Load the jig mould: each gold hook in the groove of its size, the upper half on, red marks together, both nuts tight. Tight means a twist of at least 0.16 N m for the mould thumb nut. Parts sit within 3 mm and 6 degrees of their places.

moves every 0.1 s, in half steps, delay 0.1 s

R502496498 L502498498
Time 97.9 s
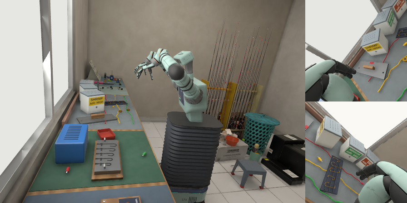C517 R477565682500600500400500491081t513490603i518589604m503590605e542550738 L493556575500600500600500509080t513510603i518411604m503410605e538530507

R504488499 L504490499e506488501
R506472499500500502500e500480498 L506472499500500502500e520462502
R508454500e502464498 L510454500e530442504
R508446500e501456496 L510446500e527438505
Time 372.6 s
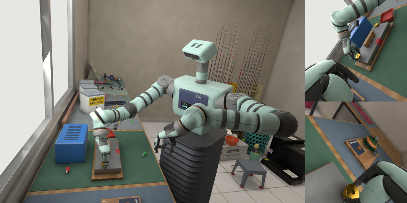C517 R464628421500600501532501405013t512521604i512556605m505538553e477597510 L524598409500600500599500487027t513488605i513434605m505464562e620550397

R501496503500560500500
R501496503500560500500
R501498503500562500500
R501496503500562500500 L501496503
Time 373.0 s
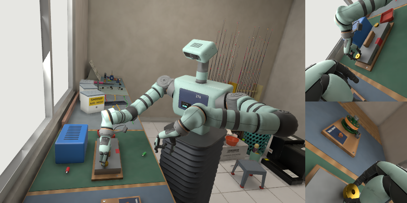C517 R464628421501600500486501401013t512521604i512556605m505538553e480603513 L524598409500600500599500487027t513488605i513434605m505464562e620550397

R501496503500560500500
R503496503500560500500
R503496503500560500500
R501496503501556503500
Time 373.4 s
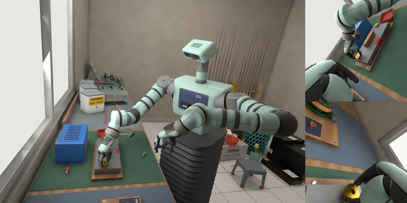C517 R464628421501600500443501418013t512521604i512556605m505538553e485606511 L524598409500600500599500487027t513488605i513434605m505464562e620550397

R501496503501534503500
R503496503500512500500
hold
R501496503
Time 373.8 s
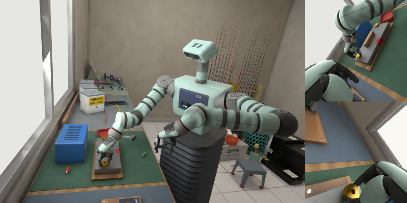C517 R464628421501600500431500428013t512521604i512556605m505538553e487607509 L524598409500600500599500487027t513488605i513434605m505464562e620550397

Rt501510498i502489497
R505496504t500503499i500496499
R506494505t500499500i500501500
R509494509t500498500i500501500
R508494515t500497500i500501500
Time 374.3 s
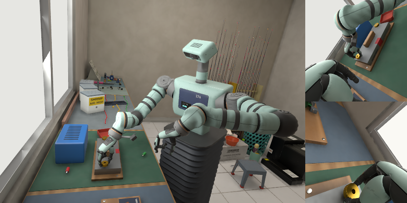C517 R465627421501600500431500427015t512521604i512560606m505538553e488607509 L524598409500600500599500487027t513488605i513434605m505464562e620550397

R503494532t500497500
R502494547t500494500i501501499m500500501
R517494543t500494501i501499499m500499505
R536496528i502497499m500500505
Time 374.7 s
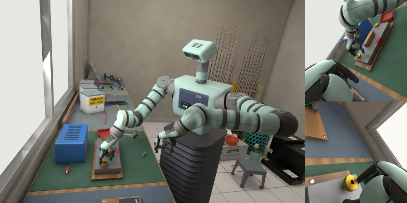C517 R465627428501600500431500428024t512516604i511568606m505537554e489612515 L524598409500600500599500487027t513488605i513434605m505464562e620550397

R545496499m500500505e510504493
R541496473i503496500m500500505e498484477
R517498459t501500500e490472469
R490500460i502502500
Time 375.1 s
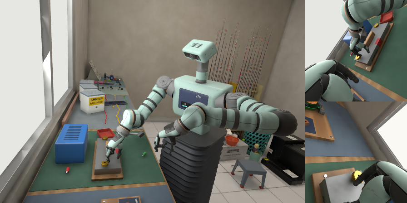C517 R473627426500600500431500428024t512513605i513562605m505537560e489610511 L524598409500600500599500487027t513488605i513434605m505464562e620550397

R469498481i501503500m500500501
R459496507i500504500m500500501
R468496531
R483498547
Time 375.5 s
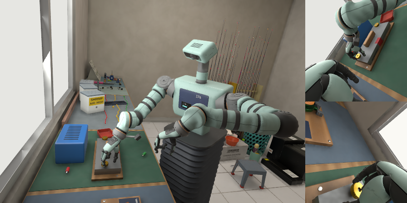C517 R467627423501600500431501427027t513513605i515570605m505537562e486608512 L524598409500600500599500487027t513488605i513434605m505464562e620550397

R508498544
R533496529i498491501
R547496500i499489501
R545498475i501490500
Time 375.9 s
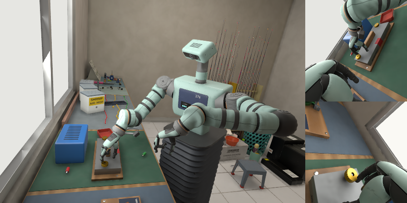C517 R468627430500600500431500428027t513513605i511569605m505537562e488612515 L524598409500600500599500487027t513488605i513434605m505464562e620550397

R527498455i502495500
R495500458i501500500
R470500479i501503500
R457498507i500504500e473484505
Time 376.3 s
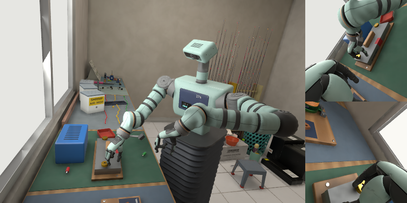C517 R472627422501600501431501427023t513513605i513560605m505537562e488608509 L525598408500600500599500487027t513488605i513434605m505464562e620550397

R464496534i499505500
R478496552i498502500
R509496546i498495500
R535496529i500493500
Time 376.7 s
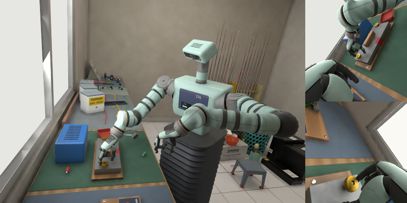C517 R465627428501600500431500427028t513513605i512571605m505537562e486611516 L524598409500600500599500487027t513488605i513434605m505464562e620550397

R547496500i501493500
R543498474i502494500
R519498458
R493500459
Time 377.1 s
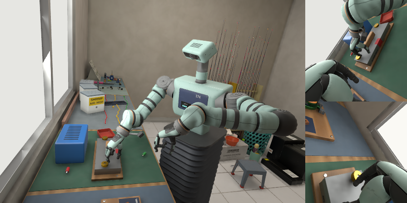C517 R473627426501600500431500427023t513513605i513561605m505537562e489610512 L524598409500600500599500487027t513488605i513434605m505464562e620550397

R477498478i500502500
R472496498i500504500
R474496508
R478496514i499503500
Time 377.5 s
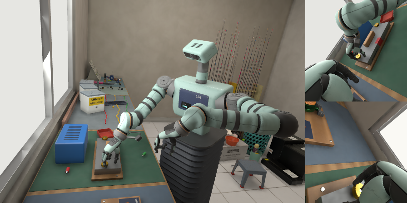C517 R469628421501600500432501427025t513513605i514565605m505537562e487607510 L524598409500600500599500487027t513488605i513434605m505464562e620550397

hold
R496498509
Ri499498500
Ri499497500
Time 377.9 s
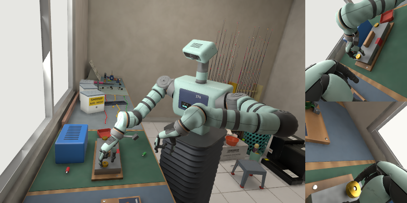C517 R466628423501600500431500427027t513513605i513568605m505537562e486608511 L524598409500600500599500487027t513488605i513434605m505464562e620550397

R501496507i499496500
R496496522i499495500
R493496539
R507496541i500492500e496516527
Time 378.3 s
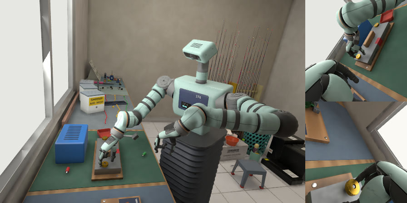C517 R465628425500600500431500427028t513513605i511571605m505537562e486609514 L524598409500600500599500487027t513488605i513434605m505464562e620550397

R527496532i502491499e505516518
R540498508e514510498
R542498484i502495499e518500480
R528498469i501499500e512488470
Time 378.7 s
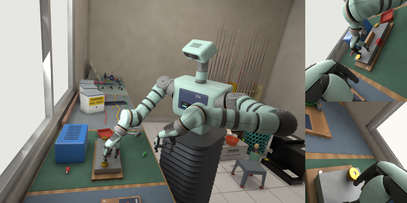C517 R471627429501600500431500427023t513513605i512561604m505537562e488612515 L524598409500600500599500487027t513488605i513434605m505464562e620550397

R507498461i500502501
R485496471i500504501
R469496486
R463498509i500504500
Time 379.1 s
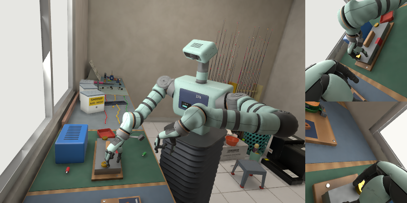C517 R471628422501600500431501427024t513513605i514563605m505537562e487608510 L524598409500600500599500487027t513488605i513434605m505464562e620550397

R464496530i499504500
R478498543
R500498547i498495500
R526496534i499492500
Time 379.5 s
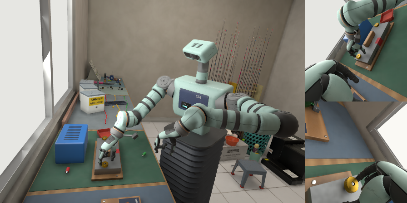C517 R465628427501600500431500427029t513513605i512572605m505537562e485610516 L524598409500600500599500487027t513488605i513434605m505464562e620550397

R542496513i500492500
R540498494i501493500
R531498481i502496500
R518498480
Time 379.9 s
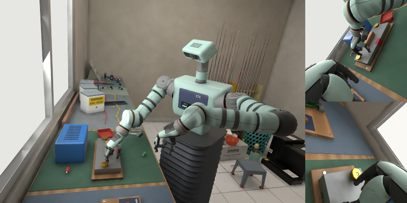C517 R472628429500600500431500428024t513513605i512563605m505537562e489612514 L524598409500600500599500487027t513488605i513434605m505464562e620550397

R508498484i501501500
Ri500503500
hold
R501496503
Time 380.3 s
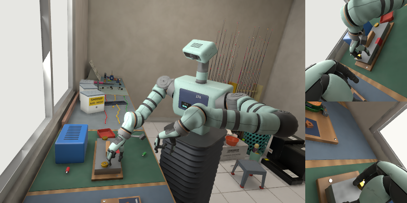C517 R474628426501600500431501427025t513513605i513564605m505537562e490611512 L524598409500600500599500487027t513488605i513434605m505464562e620550397

hold
R499496502500496500500t500501500i500499500
R497488501500480500500t500506499i500495499m500500499
R494478499500458500500t500501500i500499500m500499500e461480513
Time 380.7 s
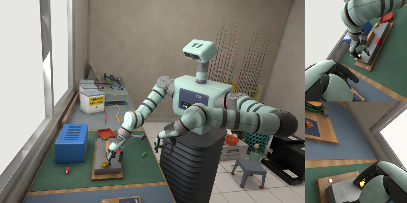C517 R474628425501600500434501425025t513513605i513565605m505537562e488611513 L524598409500600500599500487027t513488605i513434605m505464562e620550397

R486482498500442500500m500500501e452472517
R480490495500432500500m500500501
R477494492498428499500
R477496492498426499500
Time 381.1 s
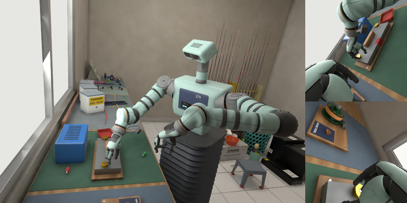C517 R471625424500600501474501404023t513515605i513564605m505536563e479604516 L524598409500600500599500487027t513488605i513434605m505464562e620550397

R476496491498426499500
R476496491498428499500
R481502493500430500500
R486508496499434502500
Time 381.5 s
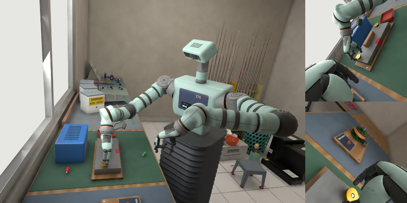C517 R465625422500600500528500404023t513514605i513564605m505536563e475596511 L524598409500600500599500487027t513488605i513434605m505464562e620550397

R495512497497448501500
R499512502500466500500
R503506503500484500500
hold
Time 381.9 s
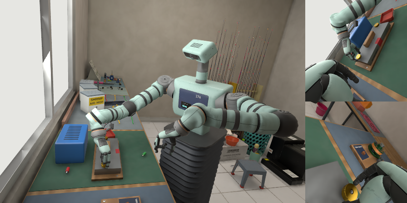C517 R464628421500600500559500419023t513514605i513564605m505536563e477591505 L524598409500600500599500487027t513488605i513434605m505464562e620550397

hold
hold
Rt500506500i500495500
hold
Rt500506500i500495500
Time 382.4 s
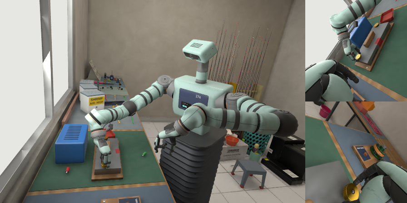C517 R464629421500600500559500419019t513517605i513562605m505536563e477591505 L524598409500600500599500487027t513488605i513434605m505464562e620550397

Rt500505500i500495500
Rt500500499i500495500
Rt500506499i500495499m500500499
Rt501518495i502484495m500500498
Rt503528490i504475490m500500497
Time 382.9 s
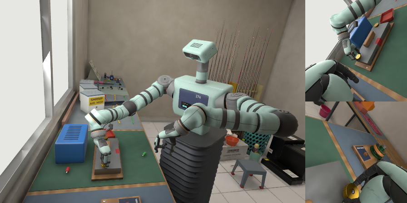C517 R464629421500600500559500419014t513520605i513558605m505536562e477591505 L524598409500600500599500487027t513488605i513434605m505464562e620550397

R501496503500510500500t503531488i505472488m500500497
R501496503500530500500t503531487i504472487m500500497
R501496503500546500500m500500497
R501496503499550502500
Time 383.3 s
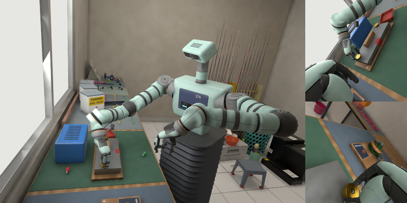C517 R464629421500600500546500411012t512522604i513556605m505537559e476595509 L524598409500600500599500487027t513488605i513434605m505464562e620550397

R501496503499538502500i504472488m500500497
R501496503498518499500
hold
R499496502500500500500t506530488m500500498
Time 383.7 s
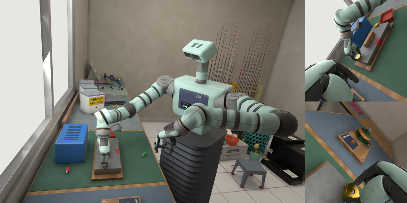C517 R464629421500600500525500403011t511522604i513556605m505537555e476598512 L524598409500600500599500487027t513488605i513434605m505464562e620550397

hold
R501496503500510500500
R501496503500528500500t504530487m500501499
R501496503500538500500
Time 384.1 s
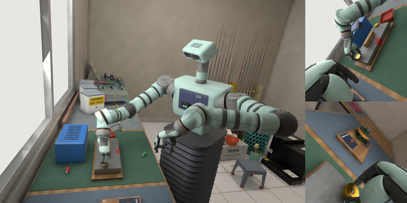C517 R464629421500600500519500402012t513522604i513556605m505537554e476599513 L524598409500600500599500487027t513488605i513434605m505464562e620550397

R501496503500542500500e511516505
R501496503500534500500
hold
hold
